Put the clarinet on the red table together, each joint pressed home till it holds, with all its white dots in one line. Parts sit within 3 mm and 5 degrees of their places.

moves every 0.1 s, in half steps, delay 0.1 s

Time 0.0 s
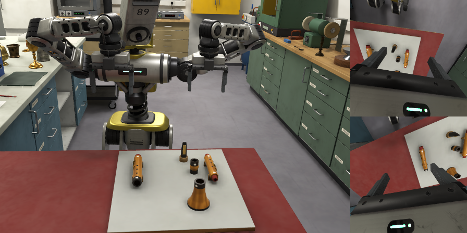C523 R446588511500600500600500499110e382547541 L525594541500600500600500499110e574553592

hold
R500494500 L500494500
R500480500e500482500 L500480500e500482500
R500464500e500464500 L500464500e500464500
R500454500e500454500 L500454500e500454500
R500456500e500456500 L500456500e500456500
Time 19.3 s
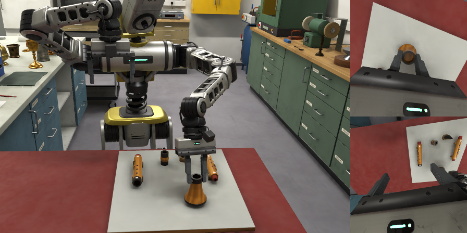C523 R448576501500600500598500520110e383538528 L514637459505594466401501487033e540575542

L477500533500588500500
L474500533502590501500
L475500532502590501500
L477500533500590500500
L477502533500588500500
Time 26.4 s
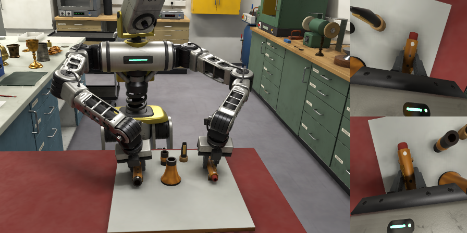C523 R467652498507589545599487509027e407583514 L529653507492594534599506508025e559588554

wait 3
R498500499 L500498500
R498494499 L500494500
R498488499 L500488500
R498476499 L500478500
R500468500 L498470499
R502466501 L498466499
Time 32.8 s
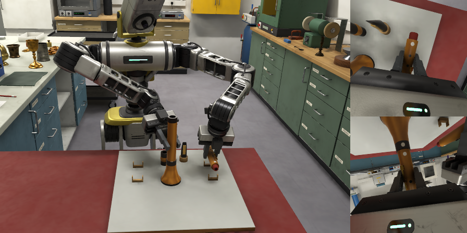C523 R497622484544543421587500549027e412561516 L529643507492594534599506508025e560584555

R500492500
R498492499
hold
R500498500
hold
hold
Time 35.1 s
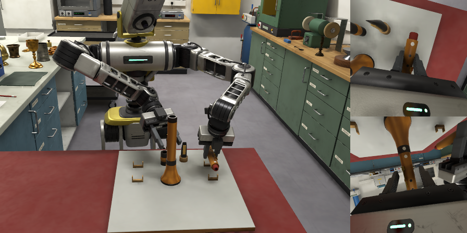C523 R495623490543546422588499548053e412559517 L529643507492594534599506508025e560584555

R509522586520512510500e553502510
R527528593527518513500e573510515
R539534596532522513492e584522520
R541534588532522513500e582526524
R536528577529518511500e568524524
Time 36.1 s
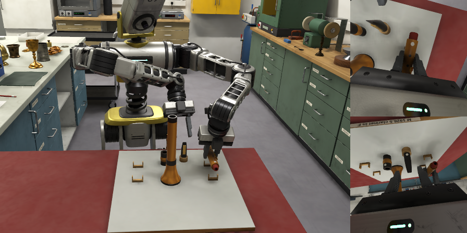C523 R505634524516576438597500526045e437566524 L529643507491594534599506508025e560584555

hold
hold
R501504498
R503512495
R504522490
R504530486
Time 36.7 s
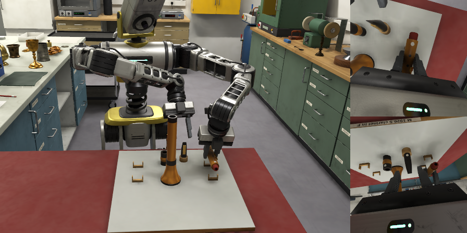C523 R505635523517576438597500526045e438567524 L529643507492594534599506508025e560584555

R506538483
R507542481
R505538482
R503532483
R503524488
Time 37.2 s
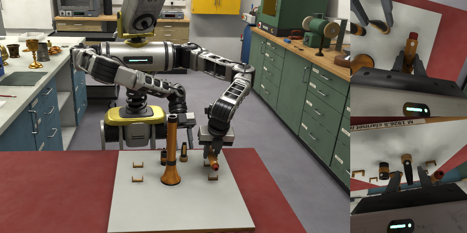C523 R507644519517576438597500526045e438573524 L529643507492594534599506508025e560584555

R502514494
R502506497
hold
R500500500
R499500502502500501460e503492502
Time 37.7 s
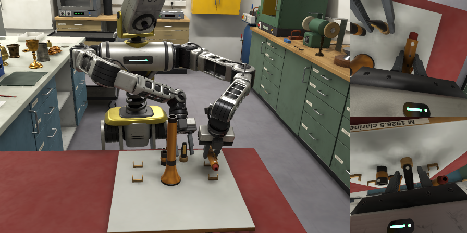C523 R507648517517576437597500526045e439576524 L529643507492594534599506508025e560584555

R500500500500500500460
R500500500500500500460
R500500500500500500480
hold
hold
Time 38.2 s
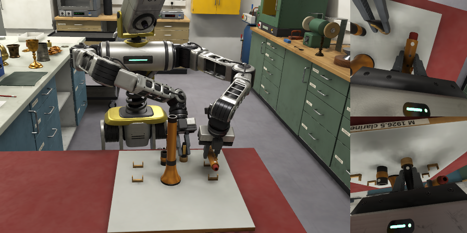C523 R507648517516576438597500526020e439574524 L529643507492594534599506508025e560584555

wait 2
R500498500
R500494500
R500488500
R500476500
R500466500
R498462499
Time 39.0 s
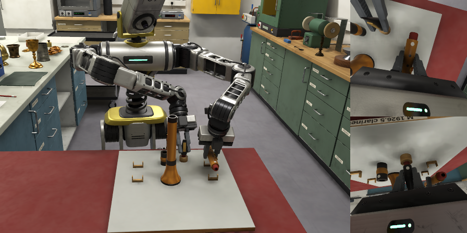C523 R507644517517576438597500526020e438573524 L529643507491594534599506508025e560584555

R500464500
R500472500
R500484500
R500492500
hold
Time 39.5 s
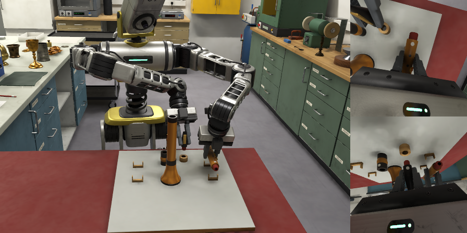C523 R507637517517577438597500526020e437569523 L529643507492594534599506508025e560584555

hold
hold
R489496498500498500500
R476490497500494500500
R456482496500488500500e451474481
R440478493502482501500e428466476
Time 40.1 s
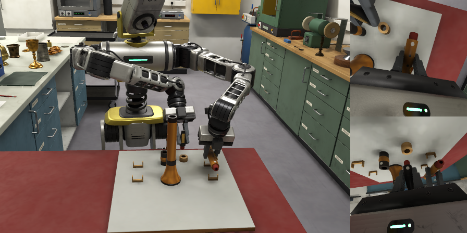C523 R505636517518576438596500528020e434568522 L529643507491594534599506508025e560584555

R436480488503482499500e418470476
R442488482503484499500e424482482
R463500479500488500500e445490489
R483508478499492502500
R497512482
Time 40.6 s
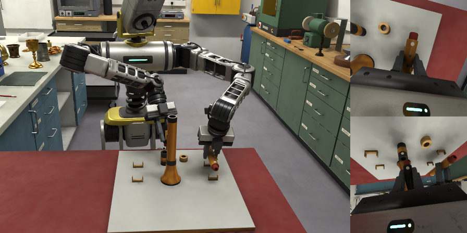C523 R491632513527577442591499542020e416562517 L529643507492594534599506508025e560584555

R503510488
R503506492
hold
hold
hold
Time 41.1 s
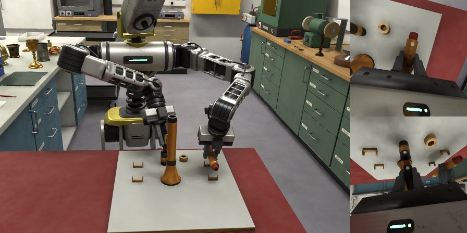C523 R490634510527577442590500543020e415563517 L529643507492594534599506508025e560584555

R500502500
R500504500501498498500
R500508500
R497512501
R500514500
R500516500
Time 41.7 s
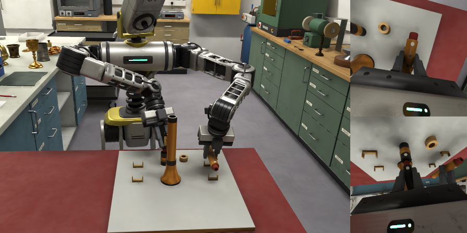C523 R490636510528577443590499544020e414564516 L529643507492594534599506508025e560584555

R500518500
R500520500
R500526500
R500528500
R500532500
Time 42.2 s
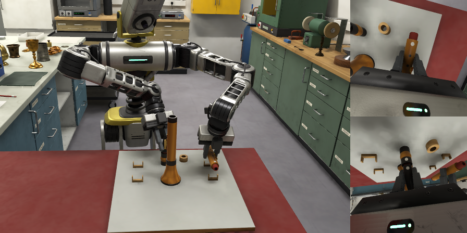C523 R490639510529576442590499544020e415567516 L529643507492594534599506508025e560584555

R500530500
R497526501
hold
hold
hold
R499516502
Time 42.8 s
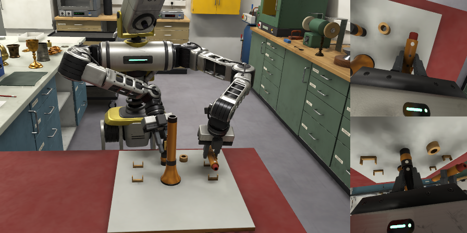C523 R490641510529576441590499544020e415568516 L529643507492594534599506508025e560584555

R499510502
R499492502e499486502
R499472502e492472502
R501452498e491468504
R498450499e488468504
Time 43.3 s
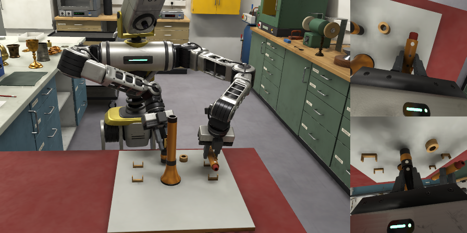C523 R490637510529577443590499544020e415565516 L529643507491594534599506508025e560584555

R500462500e491474504
R500476500
R500486500
hold
hold
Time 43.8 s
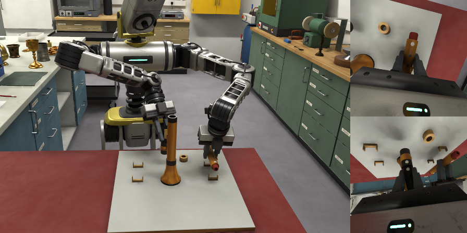C523 R490630510528577443590499544020e413560517 L529643507492594534599506508025e560584555

hold
R490500496 L495492497494500498500
R478498493 L489482495488498497500
R456492487 L480468490477496495500
R439488480 L475456484467496493500
R422486474e412482504 L465440480456496491500
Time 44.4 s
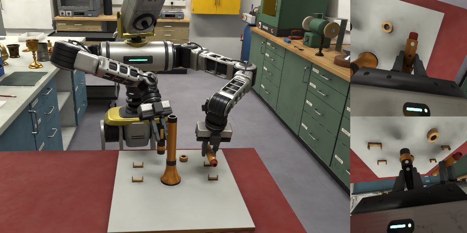C523 R485629509528577443590499544020e407559516 L527640506493597525599505509025e562582557

R408484470e395480512 L460430477450494490500
R403482470e390486520 L458426476447492490500
R405484471e387490528 L457424475447494490500
R416486473e401496532 L459422474445494489500
R430488477e418500533 L458422476445494489500
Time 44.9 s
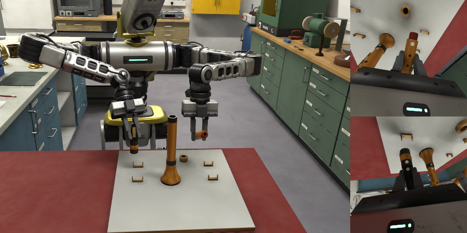C523 R462625501529577443590499544020e380556520 L516621500503598480599500514025e566573561

R450492485e443500526 L458420476445492489500
R469494490 L458418476448492488500
L459418479448494488500
R497500498 L459418479446494487500
L461418480445494489500
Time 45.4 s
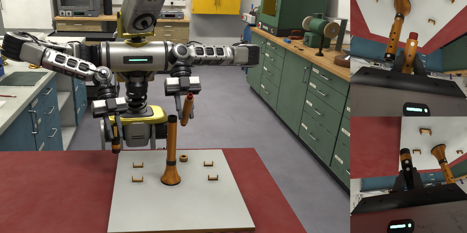C523 R450623497528577443590499544020e366556526 L505600493515575436598498520025e562564559

L461422480448494488500
L469436478456494491500
L477456476465496492500
L488480474477498495500
L496498476488498497500
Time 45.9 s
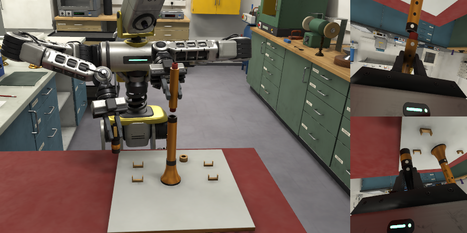C523 R450623497528577443590499544020e366556526 L496582488524540412597499526025e553558553

L500508481
L502510489498500499500
L503506495
hold
hold
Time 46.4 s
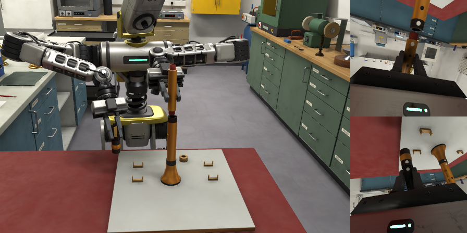C523 R450623497528577443590499544020e366556526 L496582483525534410596499527025e551559551

L500500500
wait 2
L502502501
L501506503499498502500
L502508504
L502510501
L502514501
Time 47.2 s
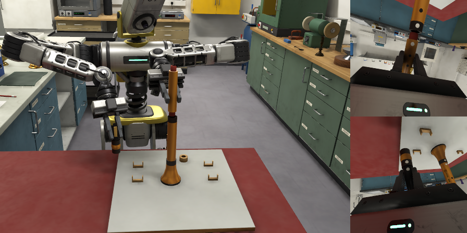C523 R450623497528577443590499544020e366556526 L496583484526534410596500528025e552560551

L500518500
L500520500
L500526500
L500528500
L500530500
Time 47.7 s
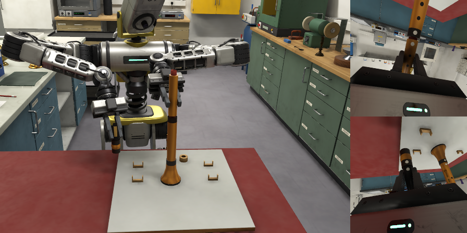C523 R450623497528577443590499544020e366556526 L496587484526533409596500528025e552562550

L499528497
hold
L501526498
hold
hold
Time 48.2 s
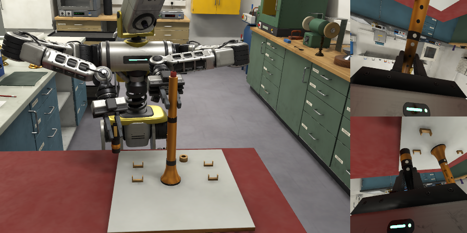C523 R450623497528577443590499544020e366556526 L496588484526531409596501528025e552562550

L500522500
L501518498
L501508498
L500500500
L500496500
L500492500
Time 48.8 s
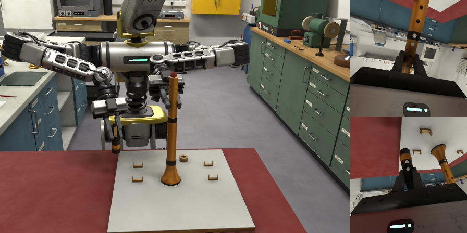C523 R450623497528577443590499544020e366556526 L496588484526534409596500528025e552562550

L500490500
hold
hold
hold
L500502500
L500506500
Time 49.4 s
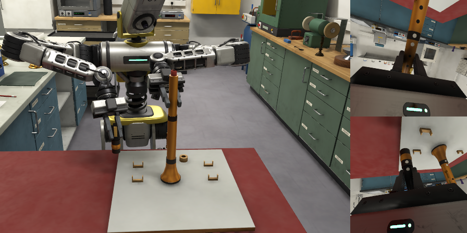C523 R450623497528577443590499544020e366556526 L496587484526534410596500528025e552561551

L499508502
L499508502
hold
L500502500500500500529
hold
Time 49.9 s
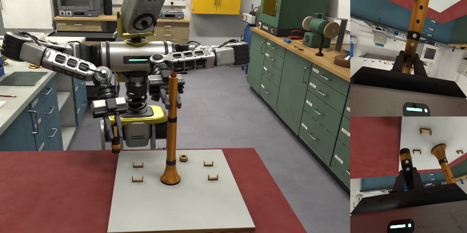C523 R450623497528577443590499544020e366556526 L496588484526534410596500528025e552562550

hold
hold
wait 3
L496500510
R500498500 L496500521
R506490499 L497498534e504488505
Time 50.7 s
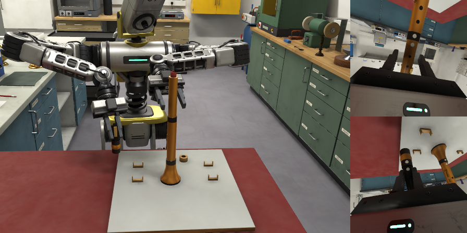C523 R450623497528577443590499544020e366556526 L496588485526534410596500528054e552562550

R513476499 L505498544500502500500e514474516
R524456496500498500500 L525500547500506500500e534470536
R534438495 L549500545500510500500
R545420493 L577500532500514500500
R552408493e542448505 L598500522500518500500
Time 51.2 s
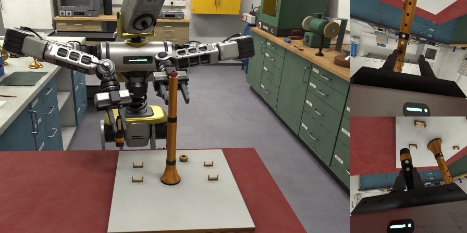C523 R454614496529577443590499544020e369551527 L501588495522534409597500524054e559557558

R555402492e544446509 L605500517500518500500
R555402492498500499500e544452509 L604500519500518500500
R553402491e544458509 L595500515500516500500
R553402491e546462510 L581498514500514500500
R553404491500498500500e547464511 L558500509500510500500
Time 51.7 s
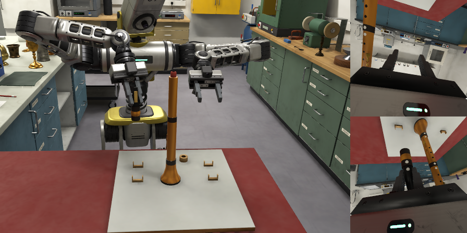C523 R469588494529577443590499544020e381538529 L527588501507534406600500508054e582567593

R553404491 L537500505500506500500
R551402490 L518500502
R553404491498500499500
R553404491
R551408490498498499500e565474520
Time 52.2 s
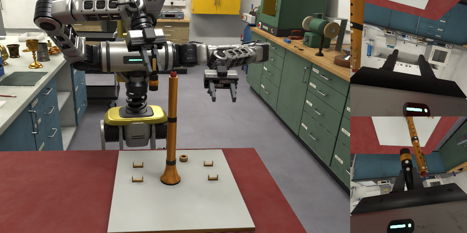C523 R483562492529577443589499545020e396530532 L536588502502534406600500502054e584571606

R547426485e563480521
R541448481
R531474477
R523494479
R513506482
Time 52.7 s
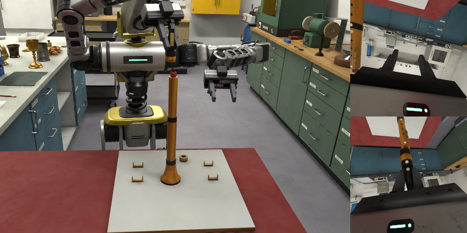C523 R495545488530577443589499546020e412526535 L536588502502534406600500503054e584571606

R507508488
R503506492
hold
hold
hold
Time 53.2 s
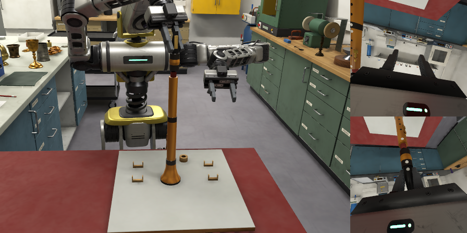C523 R497547485530576443589499546020e414528535 L536588502502534406600500503054e584571606

R499500502
R499502502
R496504502498500499500
R496506502
R497510501
R499514502
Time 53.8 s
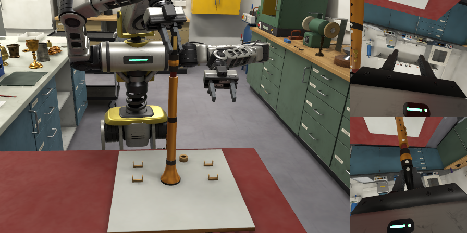C523 R496548485531576442589499546020e413528534 L536588502502534406600500503054e584571606

R502518501
R500520500
R500524500
R500530500
R501530498
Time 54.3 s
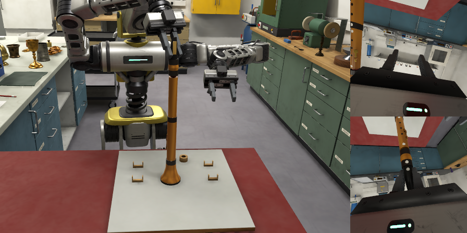C523 R496551486531575442589499546020e411528533 L536588502502534406600500503054e584571606

R501532498
hold
hold
hold
R502520497
R502516497
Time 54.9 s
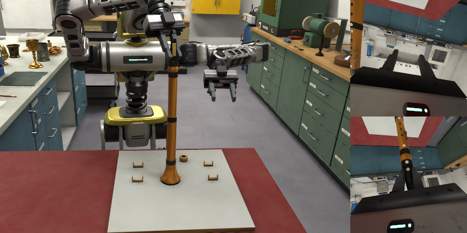C523 R496552486532574441589499546020e410529533 L536588502502534406600500503054e584571606

R502508497
R502500497
R503494499
R502490501
hold
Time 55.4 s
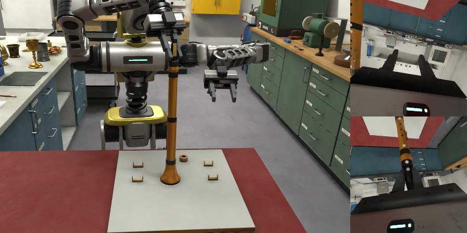C523 R496552485530576443589499546020e411529533 L536588502502534406600500503054e584571606

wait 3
L500500500
hold
R500500500
R500504500
R500508500e496496502
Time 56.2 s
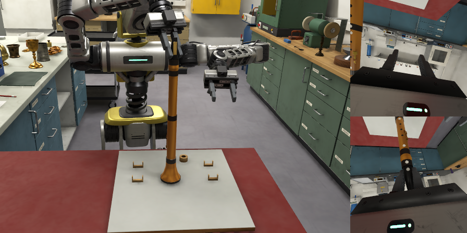C523 R496551485531576443589499546020e412529533 L536588502502534406600500503054e584571606

R497508501
R499502502
R500502500500500500534
hold
hold
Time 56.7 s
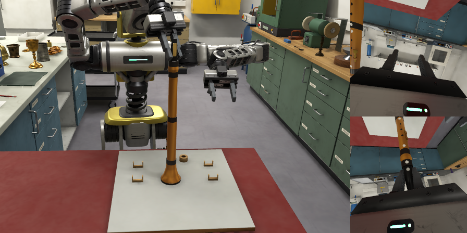C523 R496552486531576442589499546028e411528533 L536588502502534406600500503054e584571606

hold
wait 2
R499500502
R496500510
R489500517
R479502529
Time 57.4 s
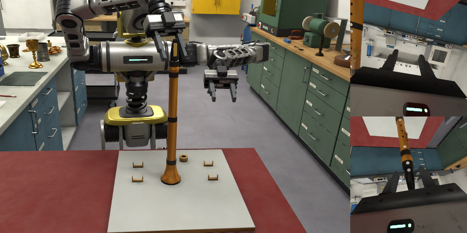C523 R495553487531576442589499546054e410528533 L536588502502534406600500503054e584571606

R466504538
R449512543
R432522540
R417532530e413504507
R409540520e406512509
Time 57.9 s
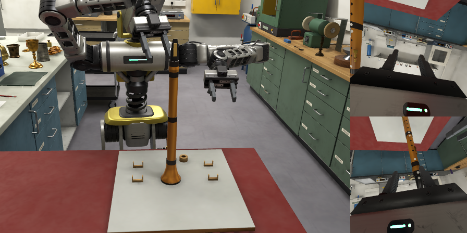C523 R483556497531575442589499546054e397527534 L536588502502534406600500502054e584571606

R405544516e405522508
R406544514e406528509
R416542513
R430534510
R451524507
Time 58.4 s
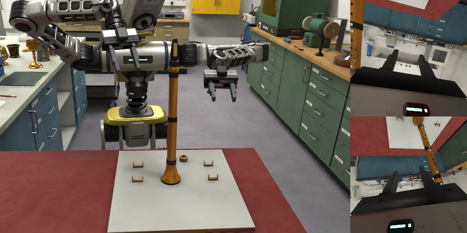C523 R459567501531575442589498546054e372533537 L536588502502534406600500502054e584571606

R469516504
hold
R497502501
hold
hold
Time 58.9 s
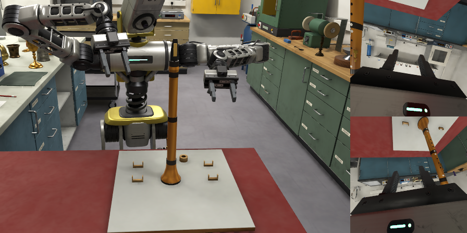C523 R453570501531576442589499546054e364537538 L536588502502534406600500503054e584571606

hold
hold
hold
hold
hold
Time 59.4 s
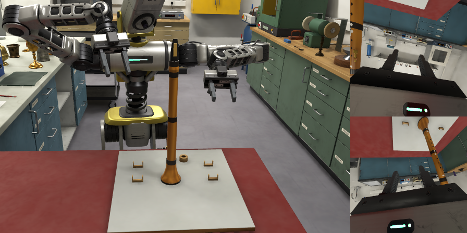C523 R453570501531576442589499546054e364537538 L536588502502534406600500503054e584571606

done
